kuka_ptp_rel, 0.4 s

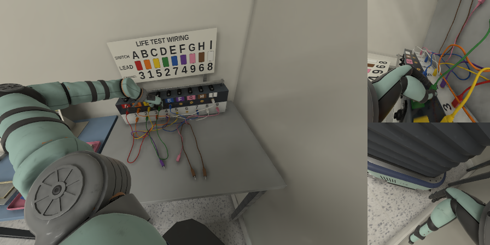R joints -16 13 -16 53 35 -22 -63, 56 -300 383, -21 -43 -88, 50 73 -47, 81, tips 13 -10 103, 18 89 104, 3 90 105. L joints 111 120 -124 101 -62 37 97, 433 540 957, 28 28 -92, -71 71 0, 0, tips 13 -31 104, 14 -48 105, 5 -37 54. Torso joints 219. Base. Head 41 37. Camera 136 57 1347, 51 52 -68, 65 -76 -10

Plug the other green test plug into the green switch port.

R: PTP_REL {A1 -0.09, A2 -0.08, A3 0.15, A4 0.16, A5 -0.25, A6 -0.13, A7 0.12}
L: PTP_REL {A1 0.36, A2 -1.85, A3 -1.33, A4 -3.29, A5 4.22, A6 0.40, A7 -4.07}
SET_base({forward -0.2, left -0.3, turn_left -0.01})
